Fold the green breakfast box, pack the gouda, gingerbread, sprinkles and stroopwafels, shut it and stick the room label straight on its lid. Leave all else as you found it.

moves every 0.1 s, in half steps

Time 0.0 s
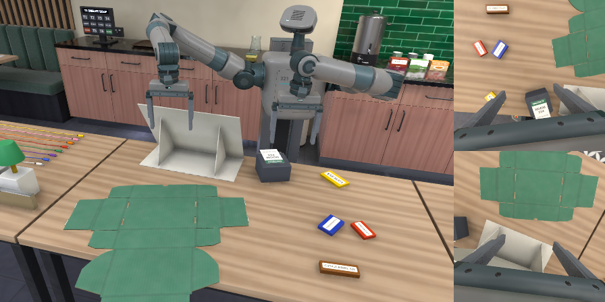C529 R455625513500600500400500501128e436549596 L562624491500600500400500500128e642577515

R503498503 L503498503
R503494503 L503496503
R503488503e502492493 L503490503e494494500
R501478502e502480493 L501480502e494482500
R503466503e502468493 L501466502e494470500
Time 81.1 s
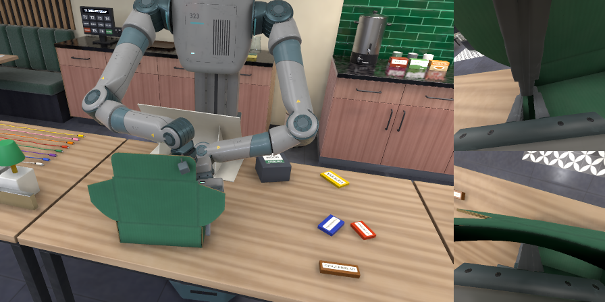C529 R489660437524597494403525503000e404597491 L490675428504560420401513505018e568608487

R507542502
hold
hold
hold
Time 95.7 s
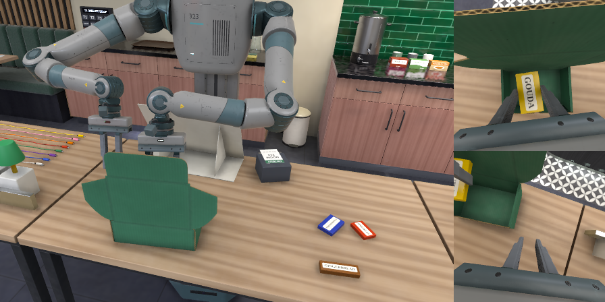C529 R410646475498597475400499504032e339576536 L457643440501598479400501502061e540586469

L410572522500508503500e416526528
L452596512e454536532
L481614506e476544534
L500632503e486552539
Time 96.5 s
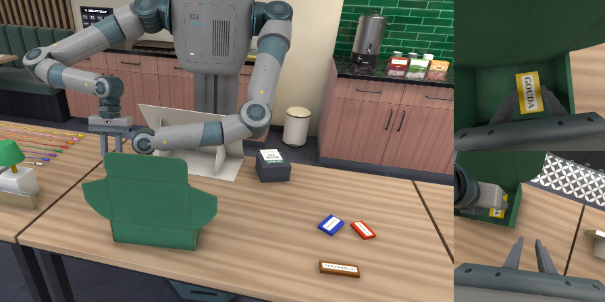C529 R410646475498597475400499504032e339576536 L445677443500598479400501505061e527598479

hold
hold
hold
hold
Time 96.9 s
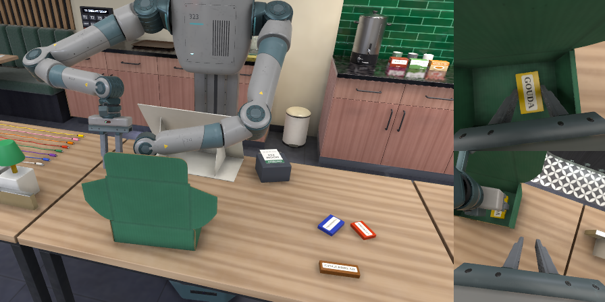C529 R410646475498597475400499504032e339576536 L445679443499598479400500505061e527599480

hold
hold
hold
L504496502
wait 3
L501498502500500500519
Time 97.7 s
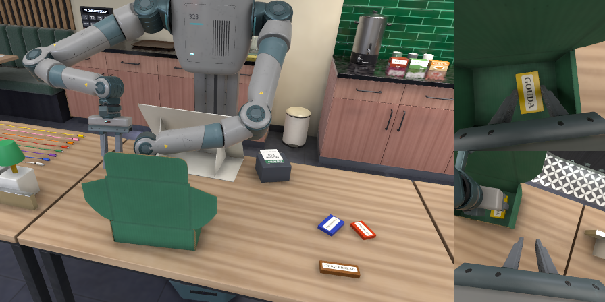C529 R410646475498597475400499504032e339576536 L445679443499598479400500505061e527599480

hold
hold
hold
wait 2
L504490502
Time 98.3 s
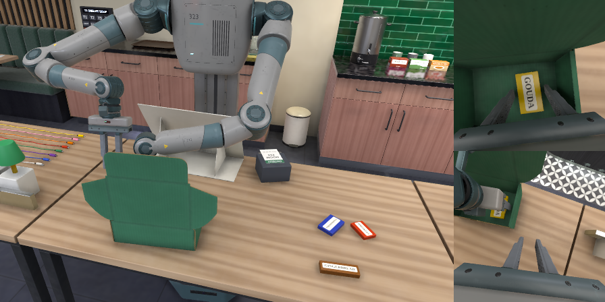C529 R410646475498597475400499504032e339576536 L445679443499598479400500505080e527599480

L504446502
L503396500
L501356502e512446458
L510348505500498500497e513442457
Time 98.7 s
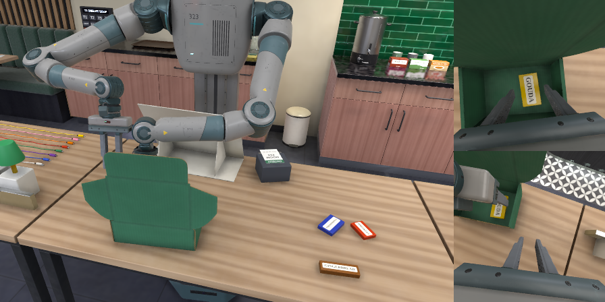C529 R410646475498597475400499504032e339576536 L445663443499598479400500505080e529595476

L542370509500490500500e537456463
L581404514500478500500e566478475
L625440519502468499497
L653462524502460499500
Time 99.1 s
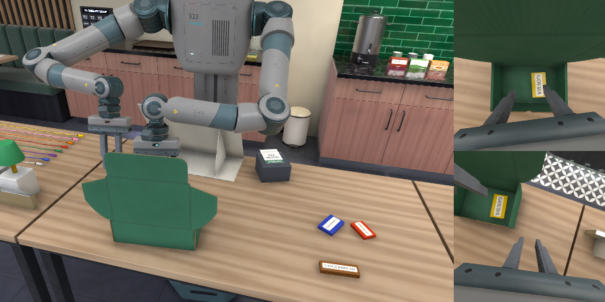C529 R410646475498597475400500504032e339576536 L458648445501598479400500493074e539590471

L668476526502456499497e635502497
L671480527500454500500e644474489
R501498502 L671484521500454497497e647458489
L671486511502454499500e646448495
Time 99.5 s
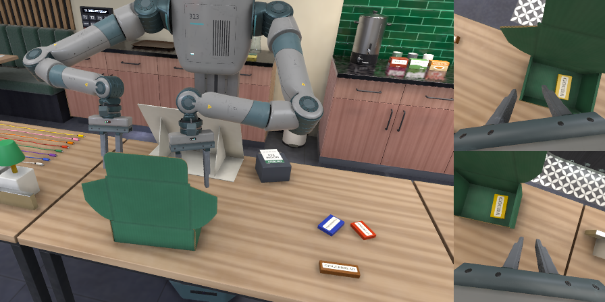C529 R410646475498597475400499504032e339576536 L485644448506598479405500469068e562589470

L670490495502454499497e641448505
L670494483502454499500e639456517
L668496471502454499497e631468529
L667498464502456499500e625476540
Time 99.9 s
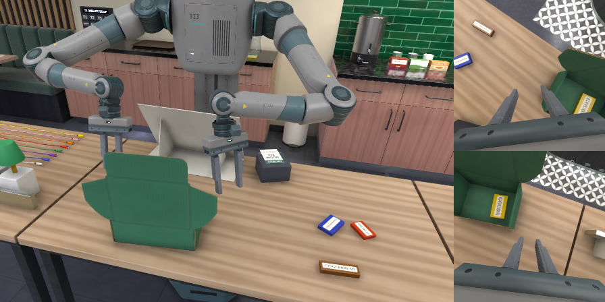C529 R410647475498597475400499504032e339576537 L512643445512598482416500446062e585581472

L666498460502456499497e619476545
L666500457502456499500e611474549
L662504455500456500497e598476550
L657512449500456500500e586478547
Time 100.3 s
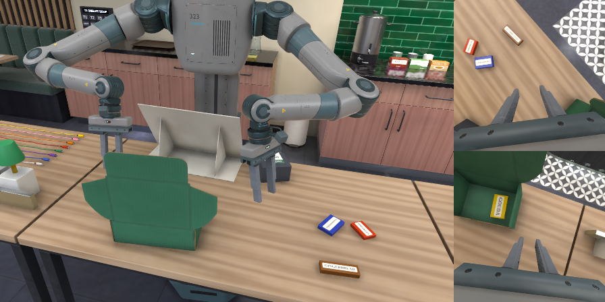C529 R410646475498597475400499504032e339576537 L539644438515598486432500427056e604577480

L649524440499456498497e567484540
L640536429500456500500e545490530
L629550420499456498497
L623560412499456498500
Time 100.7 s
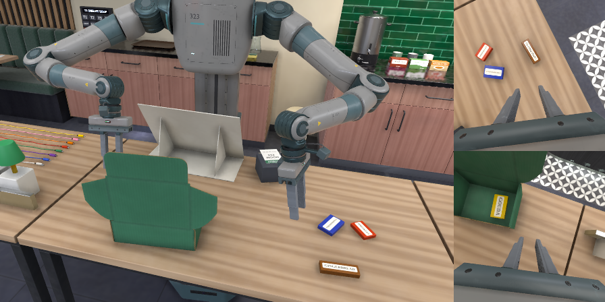C529 R410646475498597475400499504032e339576537 L561650426518598491452501412050e614575486

L620566409499456498500
L617570406499456498500
L617570406497456500500
L610568413497460500500
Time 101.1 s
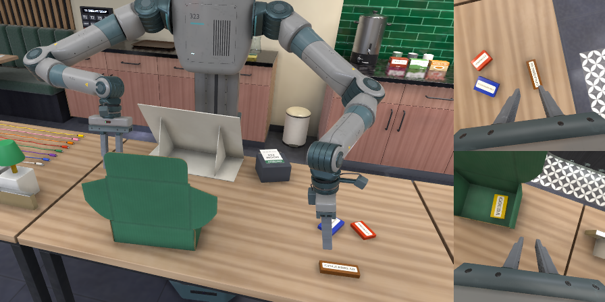C529 R410646475498597475400499504032e339576537 L581662410520598497476502403050e610578485

L580546439497472500500
L542524466
hold
hold
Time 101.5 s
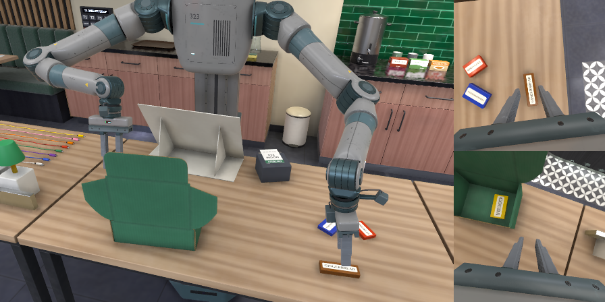C529 R410646475498597475400499504032e339576537 L589667404520598498485501401050e606580483

hold
L500498503499500498500
hold
hold
hold
